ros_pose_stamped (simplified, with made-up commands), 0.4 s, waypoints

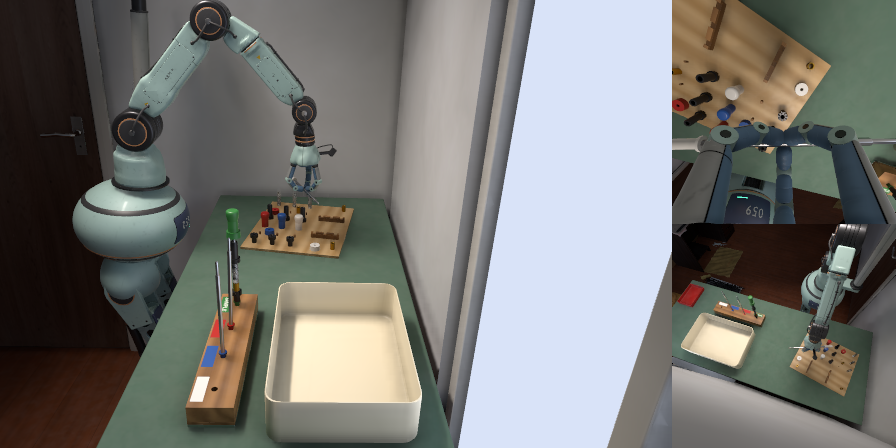R 481 22 196, 3 1 -100, -16 -99 -1, 4, tips 0 -8 133, 6 3 133, -13 8 133. Base. Camera 528 -1519 776, 3 91 -41, 100 -2 3
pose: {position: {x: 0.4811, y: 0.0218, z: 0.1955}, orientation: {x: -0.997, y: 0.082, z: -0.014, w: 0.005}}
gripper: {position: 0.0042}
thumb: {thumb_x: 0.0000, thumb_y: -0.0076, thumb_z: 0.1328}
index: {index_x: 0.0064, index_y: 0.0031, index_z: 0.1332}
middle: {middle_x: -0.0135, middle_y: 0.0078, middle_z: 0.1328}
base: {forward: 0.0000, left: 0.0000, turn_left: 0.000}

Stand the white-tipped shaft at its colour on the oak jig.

pose: {position: {x: 0.4378, y: -0.0973, z: 0.2708}, orientation: {x: -0.989, y: -0.113, z: -0.094, w: 0.008}}
gripper: {position: 0.0000}
thumb: {thumb_x: 0.0000, thumb_y: -0.0038, thumb_z: 0.1305}
index: {index_x: 0.0007, index_y: 0.0005, index_z: 0.1291}
middle: {middle_x: -0.0079, middle_y: 0.0041, middle_z: 0.1297}
